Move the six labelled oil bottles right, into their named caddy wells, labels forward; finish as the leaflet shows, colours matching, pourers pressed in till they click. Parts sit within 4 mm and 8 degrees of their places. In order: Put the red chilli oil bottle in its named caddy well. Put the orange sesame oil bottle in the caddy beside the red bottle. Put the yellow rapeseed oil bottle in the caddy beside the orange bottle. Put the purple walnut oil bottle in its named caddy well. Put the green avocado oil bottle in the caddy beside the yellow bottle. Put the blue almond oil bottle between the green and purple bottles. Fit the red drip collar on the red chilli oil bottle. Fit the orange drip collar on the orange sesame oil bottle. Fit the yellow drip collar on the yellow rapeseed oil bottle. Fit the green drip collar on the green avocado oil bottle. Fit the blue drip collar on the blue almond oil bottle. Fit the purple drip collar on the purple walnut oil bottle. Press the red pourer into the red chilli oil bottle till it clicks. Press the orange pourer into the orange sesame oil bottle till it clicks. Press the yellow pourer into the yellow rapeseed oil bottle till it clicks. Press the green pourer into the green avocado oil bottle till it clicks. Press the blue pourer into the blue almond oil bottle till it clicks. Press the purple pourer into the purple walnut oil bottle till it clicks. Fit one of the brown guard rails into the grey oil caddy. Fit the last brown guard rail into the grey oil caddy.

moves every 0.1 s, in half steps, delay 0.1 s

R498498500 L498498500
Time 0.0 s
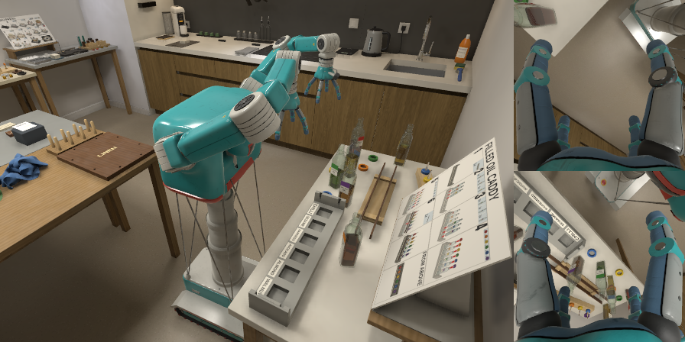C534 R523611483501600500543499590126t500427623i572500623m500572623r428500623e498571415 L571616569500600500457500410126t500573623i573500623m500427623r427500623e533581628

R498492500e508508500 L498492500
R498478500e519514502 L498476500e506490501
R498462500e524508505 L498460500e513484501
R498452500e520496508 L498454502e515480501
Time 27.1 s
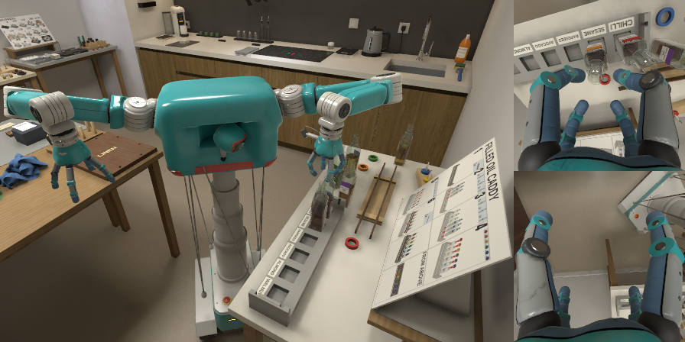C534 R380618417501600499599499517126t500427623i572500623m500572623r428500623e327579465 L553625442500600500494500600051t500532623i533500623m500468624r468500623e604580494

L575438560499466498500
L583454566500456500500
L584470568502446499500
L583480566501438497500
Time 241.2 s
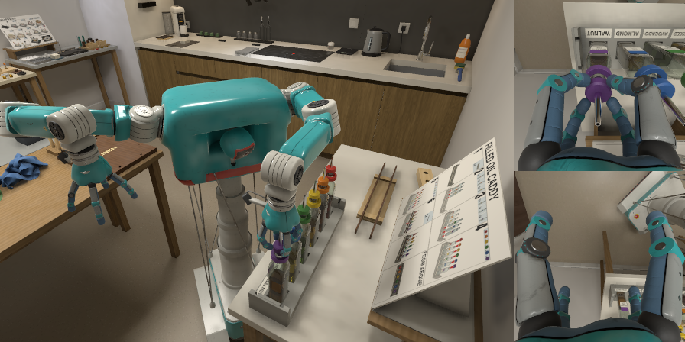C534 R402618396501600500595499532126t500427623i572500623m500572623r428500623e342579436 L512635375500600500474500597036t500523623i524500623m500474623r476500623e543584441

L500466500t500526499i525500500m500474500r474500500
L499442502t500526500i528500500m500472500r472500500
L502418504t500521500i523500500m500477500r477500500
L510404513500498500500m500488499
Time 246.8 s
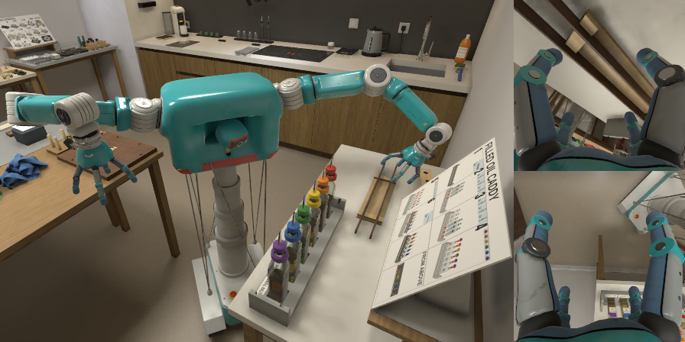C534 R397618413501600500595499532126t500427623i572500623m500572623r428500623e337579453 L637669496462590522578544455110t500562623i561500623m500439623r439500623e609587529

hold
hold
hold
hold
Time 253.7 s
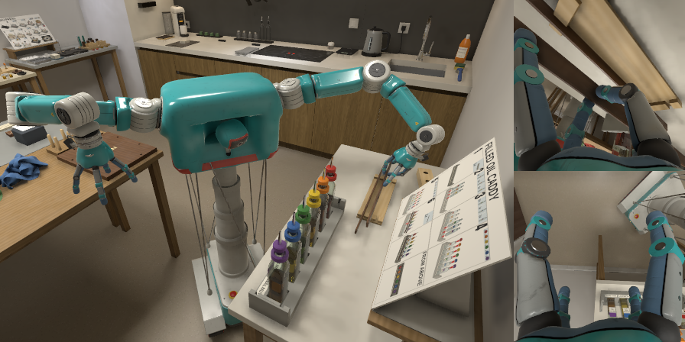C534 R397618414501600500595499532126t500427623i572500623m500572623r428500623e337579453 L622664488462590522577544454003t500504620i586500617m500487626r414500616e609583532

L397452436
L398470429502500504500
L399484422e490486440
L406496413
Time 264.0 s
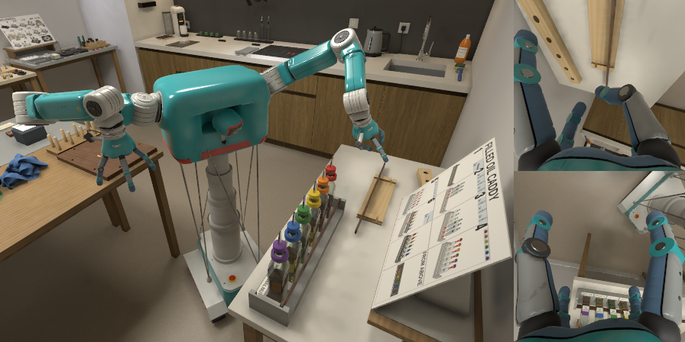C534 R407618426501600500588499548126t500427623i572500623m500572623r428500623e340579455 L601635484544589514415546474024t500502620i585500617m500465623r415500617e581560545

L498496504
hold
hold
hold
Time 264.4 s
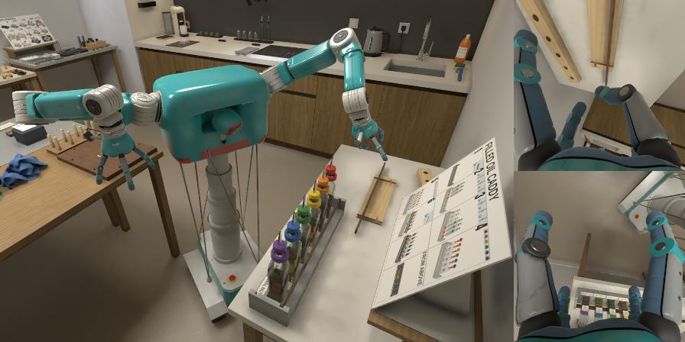C534 R407618427501600500588499548126t500427623i572500623m500572623r428500623e341579455 L601634485544589514415546474024t500502620i585500617m500465623r415500617e581560545

hold
L510490497 B500500500
L525484489500502500500
L547476481500510500500
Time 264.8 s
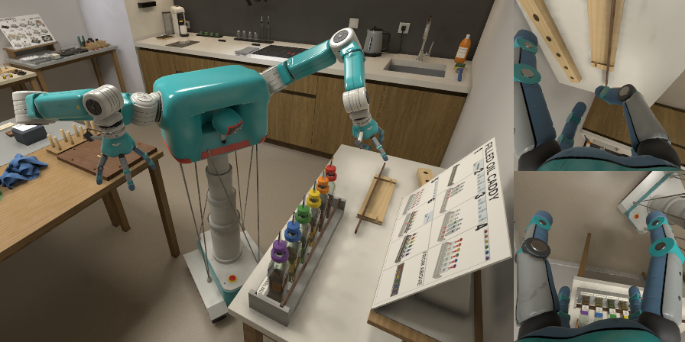C534 R407618427501600500588499548126t500427623i572500623m500572623r428500623e341579454 L602633484544589514415546474024t500502620i585500617m500465623r415500617e581560545

L569474476500518500500
L579494475498526501500
L574524479498534501500
L558558488498542501500
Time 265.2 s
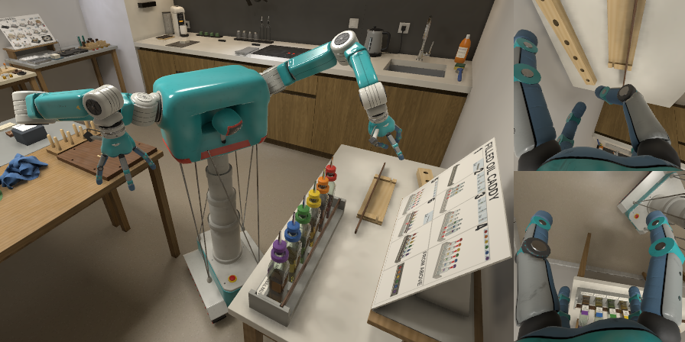C534 R407618427501600500588499548126t500427623i572500623m500572623r428500623e341579455 L617631479545589507412545487024t500502620i585500617m500465623r415500617e584565545

L534582500498546501500
L506598516500548500500e523532527
L484606527500550500500e523530536
L467608536498550501500e522532539
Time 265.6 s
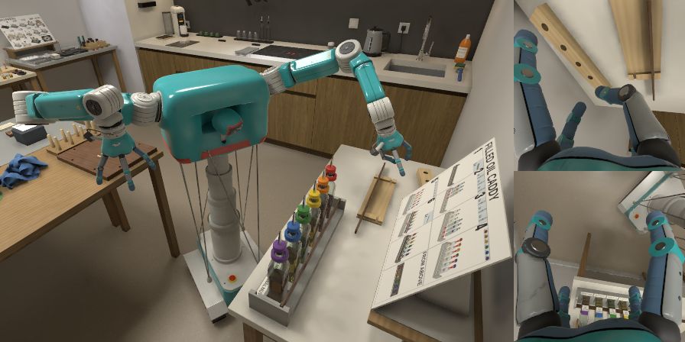C534 R407617427501600500588499548126t500427623i572500623m500572623r428500623e341579455 L622650479544589492412545519024t500502620i585500617m500465623r415500617e589573550

L460604539498548501500e525544542
L459592538498534501500e521544534
L463578534498520501500
L473554523
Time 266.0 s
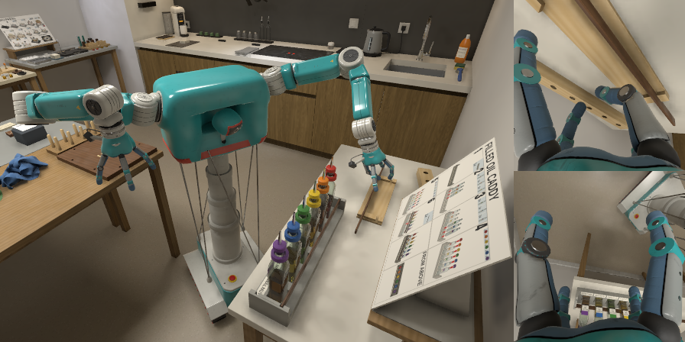C534 R407617427501600500588499548126t500427623i572500623m500572623r428500623e341579455 L614672487539590479422544543024t500502620i585500617m500465623r415500617e593581557

L482532516500502500500
L491514508
hold
hold
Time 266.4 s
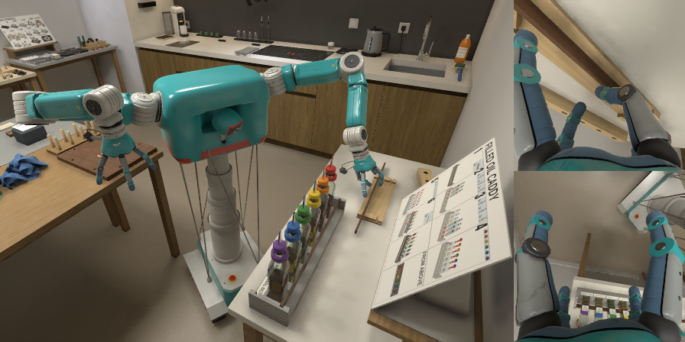C534 R407618427501600500588499548126t500427623i572500623m500572623r428500623e341579455 L611679489538590478423544545024t500502620i585500617m500465623r415500617e594583556

hold
L503504500
L504512499500502500500
L504524499
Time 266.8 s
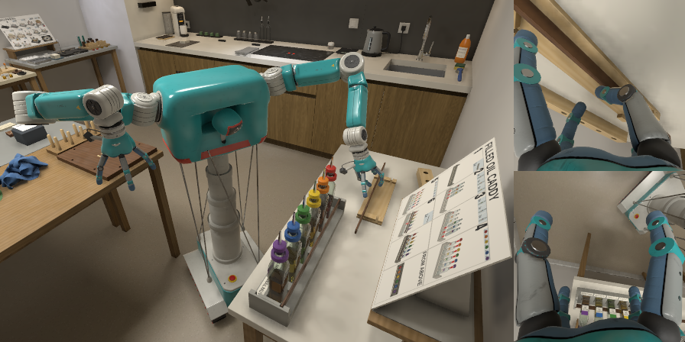C534 R407618427501600500588499548126t500427623i572500623m500572623r428500623e341579455 L611680489538590478423544545024t500502620i585500617m500465623r415500617e594584556

L504532499
L501528502
L501518502
L502512499
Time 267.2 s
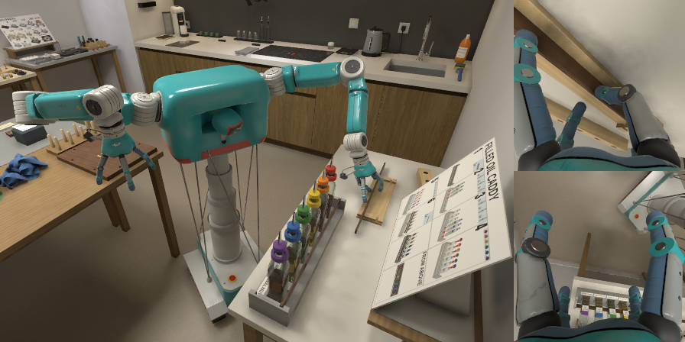C534 R407618427501600500588499548126t500427623i572500623m500572623r428500623e341579455 L612686489538590477423544546024t500502620i585500617m500465623r415500617e594588554

L505506496
L506502498
hold
hold
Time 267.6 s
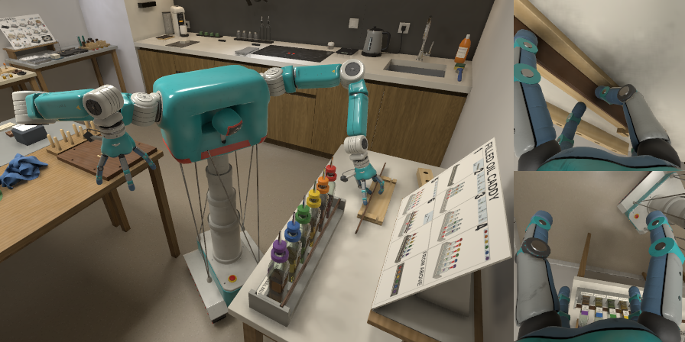C534 R407618427501600500588499548126t500427623i572500623m500572623r428500623e341579455 L613688488538590477423544546024t500502620i585500617m500465623r415500617e594589553

Lt500500501i501500500
Lm500508500
Lm500506502
Li499500500m500506502
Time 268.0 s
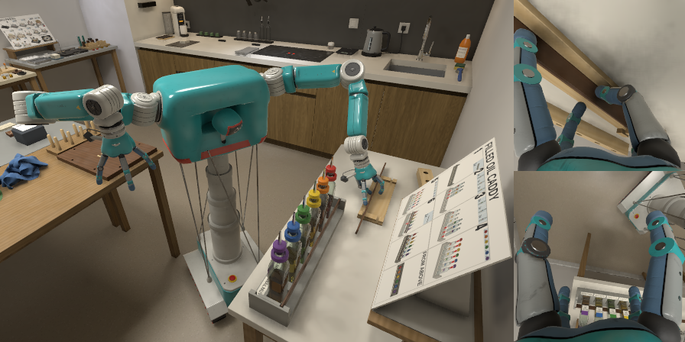C534 R407618427501600500588499548126t500427623i572500623m500572623r428500623e341579455 L613688488538590477423544546022t500503621i586500616m500468623r415500617e594589553

Lm500506501
Lt500501500m500506501
Lm500506501
Lt500502500m500506501
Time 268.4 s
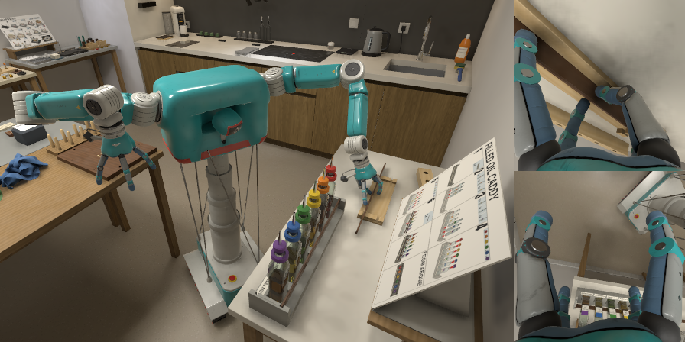C534 R407618427501600500588499548126t500427623i572500623m500572623r428500623e341579455 L613688488538590477423544546015t500503621i585500616m500474625r415500617e594589553

Lt500500499m500506500
Lt500499499m500507500
Lm500508499
Lm500508499
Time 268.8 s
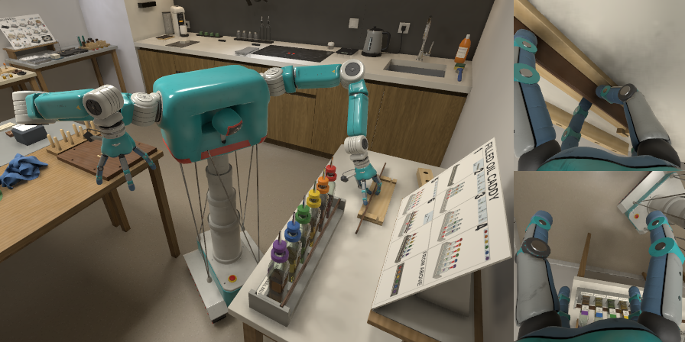C534 R407618427501600500588499548126t500427623i572500623m500572623r428500623e341579455 L613688488538590477423544546009t500503620i585500616m500481626r415500617e594589553

Lm500509498
Lm500510497
L498496501m500510496r501500500
L498488501t500499500i500500501m500510496
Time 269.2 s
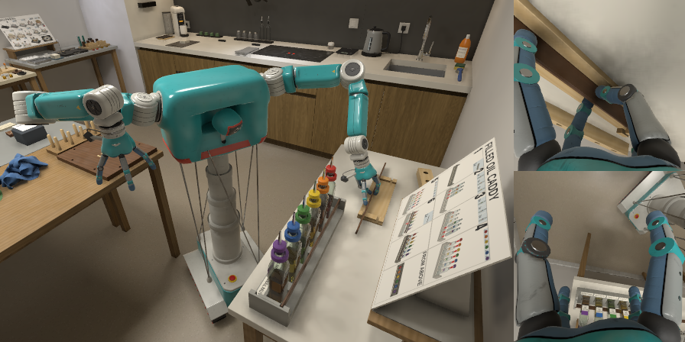C534 R407618427501600500588499548126t500427623i572500623m500572623r428500623e341579455 L613688488538590477423544546003t500503620i585500616m500486626r415500616e594589553

L498476501t500498500i498500502r502500500
L498454501t500497500i497500503
L496430498r501500501e496458520
L486408493t500498500i497500501r502500502e491448521
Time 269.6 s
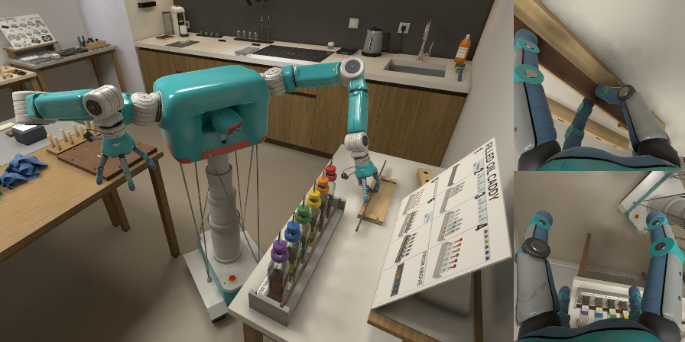C534 R407618427501600500588499548126t500427623i572500623m500572623r428500623e341579455 L613681488538590477423544546002t500502621i585500618m500487626r415500616e594584556

L476392487e489446525
L461382478e486446517
L447376472
L436378465
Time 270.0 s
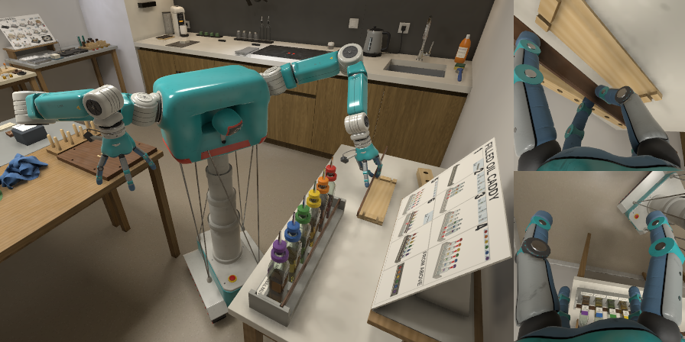C534 R407618427501600500588499548126t500427623i572500623m500572623r428500623e341579454 L606658485538590477423544546003t500502622i583500618m500486626r416500617e591572560

L429384460
L424390457500500497500
L417396455e465448459
L407404453e457446450
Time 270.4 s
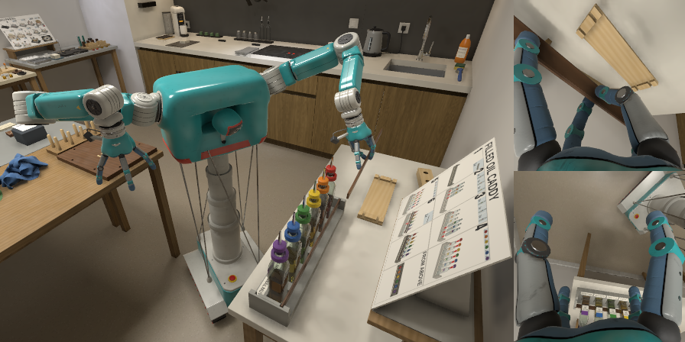C534 R407618427501600500588499548126t500427623i572500623m500572623r428500623e341579455 L591634476539589477423545546002t500502622i583500618m500486626r416500617e585561554

L400416451499498498500e452452444
L394436446e447462432
L387458444499500498500e440470423
L384488444499500498500e435482414
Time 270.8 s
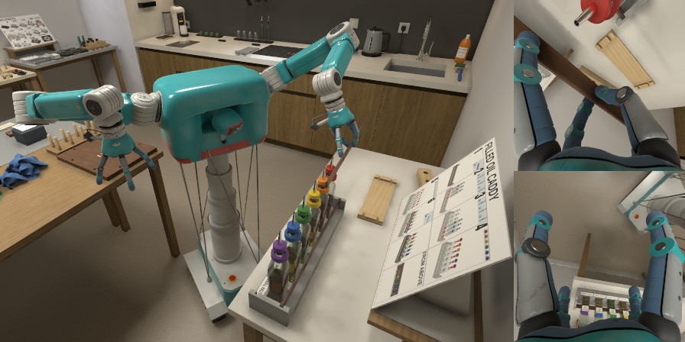C534 R407618427501600500588499548126t500427623i572500623m500572623r428500623e341579455 L568618464540589477423546545002t500502622i583500618m500486626r416500617e573552539

L382516445e431496409
L390542444499500498500
L397564443499500498500
L408582441
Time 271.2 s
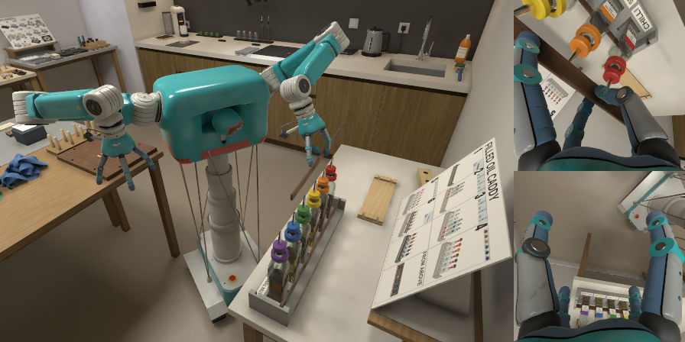C534 R407618427501600500588499548126t500427623i572500623m500572623r428500623e341579455 L544624451541588477424547545002t500502622i583500618m500486626r416500617e558555519

L420592440
L437602438
L451608436
L467604436
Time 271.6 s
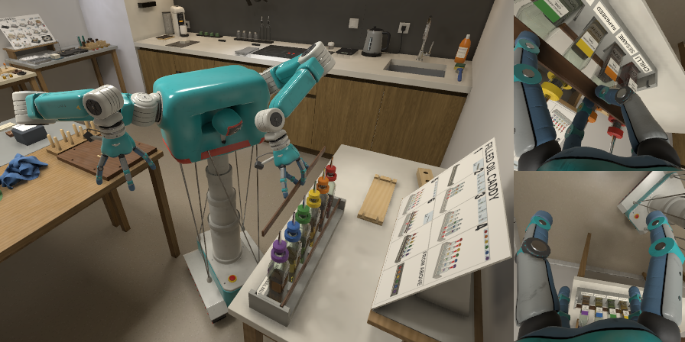C534 R407618427501600500588499548126t500427623i572500623m500572623r428500623e341579455 L528645438541588477424547544002t500502622i583500618m500486626r416500617e544571502

L479596442
L491580452
L499562462
L501540473
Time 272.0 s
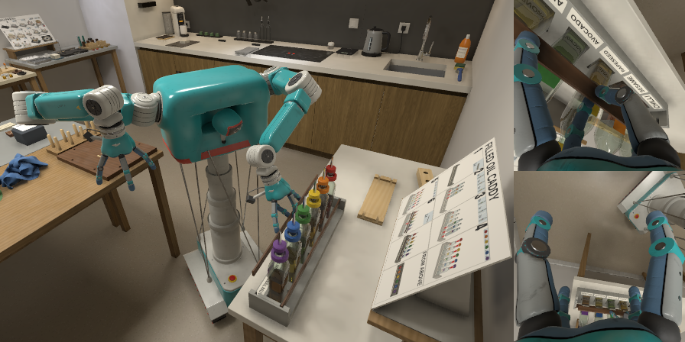C534 R407618427501600500588499548126t500427623i572500623m500572623r428500623e341579455 L523665426541588477424547544002t500502622i583500618m500486626r416500617e535588494

L500524484
L500508494
L502500499
hold
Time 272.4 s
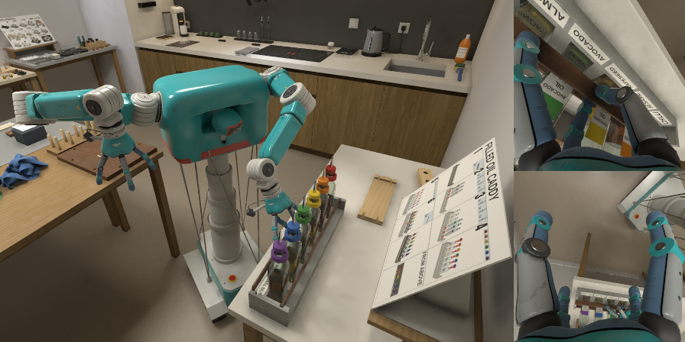C534 R407618427501600500588499548126t500427623i572500623m500572623r428500623e341579455 L523670423541588477424547544002t500502622i583500618m500486626r416500617e533592494

hold
L506500500
L512502498498502501500
L513502497
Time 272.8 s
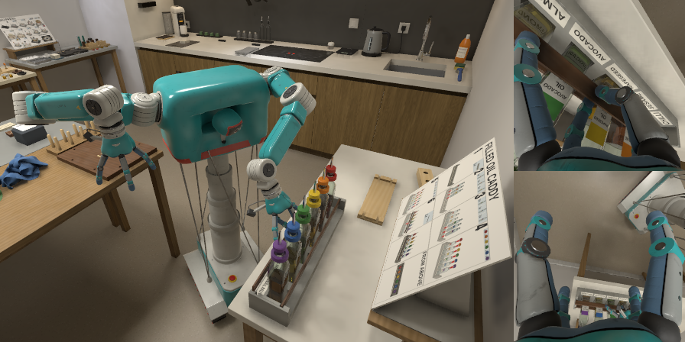C534 R407618427501600500588499548126t500427623i572500623m500572623r428500623e341579455 L524670423541588476424547544002t500502622i583500618m500486626r416500617e534593494

L512502498500502500500
L507500499
L503498500
hold
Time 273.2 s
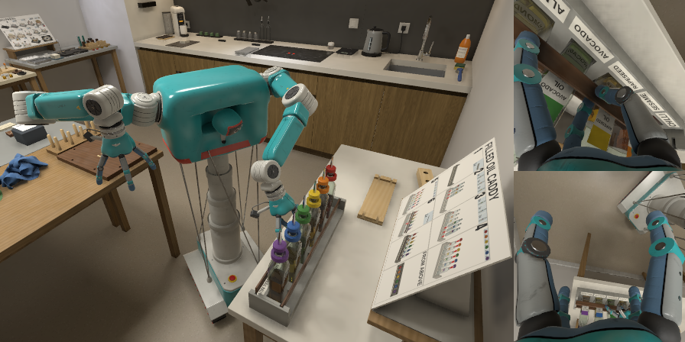C534 R407618427501600500588499548126t500427623i572500623m500572623r428500623e341579455 L527671422540588476424547545002t500502622i583500618m500486626r416500617e535593494

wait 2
L498498501
L498504501
L498510501
L498518501
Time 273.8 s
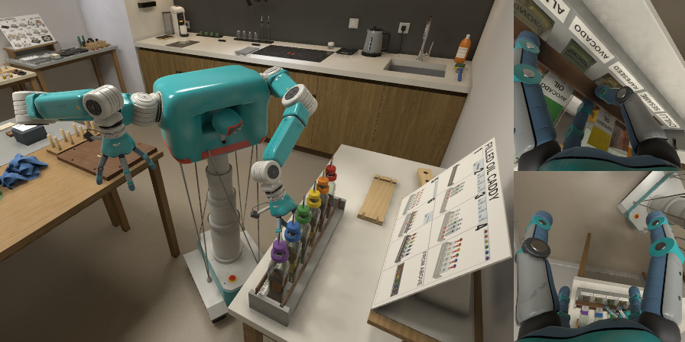C534 R407618427501600500588499548126t500427623i572500623m500572623r428500623e341579455 L526672422540588476424547545002t500502622i583500618m500486626r416500617e535594494

L500524503
L500522503
L498514501
hold
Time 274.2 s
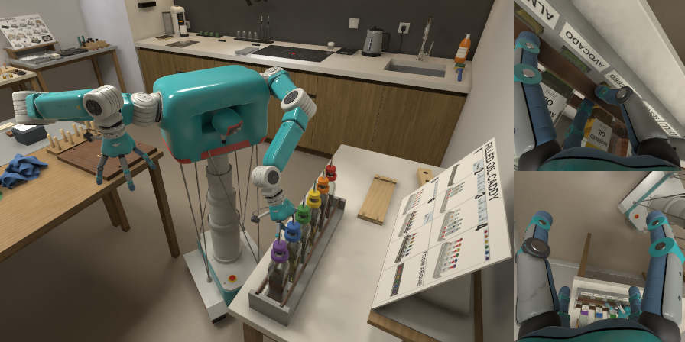C534 R407618427501600500588499548126t500427623i572500623m500572623r428500623e341579455 L527677422540588476424547545002t500502622i583500618m500486626r416500617e534598493

L498500501
hold
hold
Lt500501498i503500498m500493500r499500499
Lt500501497i505500498m500494500r498500499
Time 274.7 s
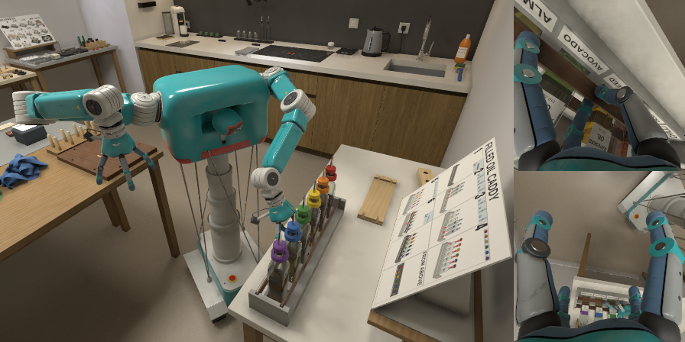C534 R407618427501600500588499548126t500427623i572500623m500572623r428500623e341579455 L526678422540588475424547545003t500502621i583500617m500485626r416500617e534598493

Lt500502496m500494500
Lt500501498i502500499m500494499
Lt500500501m500493499r501500500
Li501500499m500492500
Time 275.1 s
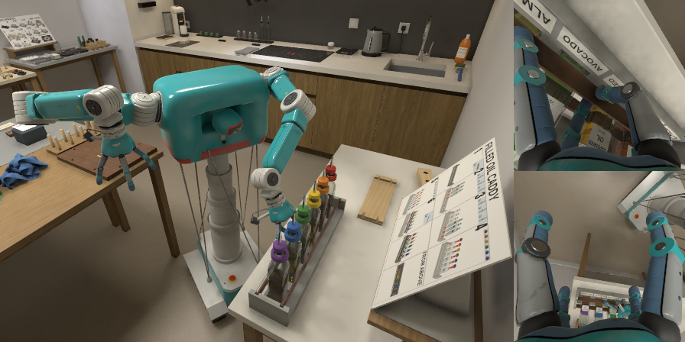C534 R407618427501600500588499548126t500427623i572500623m500572623r428500623e341579455 L526678422540588476424547545012t500503618i587500616m500478625r414500616e534598493

Lt500499502i499500500m500490501
Li498500501m500491501
hold
hold
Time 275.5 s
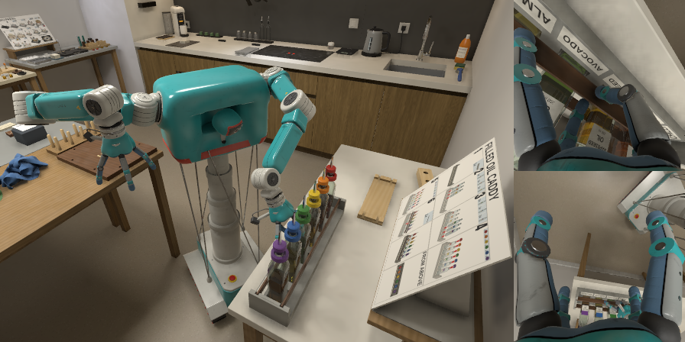C534 R407618427501600500588499548126t500427623i572500623m500572623r428500623e341579455 L526678422540588476424547545020t500502620i586500616m500469626r415500616e534598493

L498492501t500522504i455500507m500491497r544500507
L497488503t500543503i463500507m500484497r536500507
L497484503t500550502i477500503m500476497r524500504
L500482503t500540500i502500499m500476499r502500500
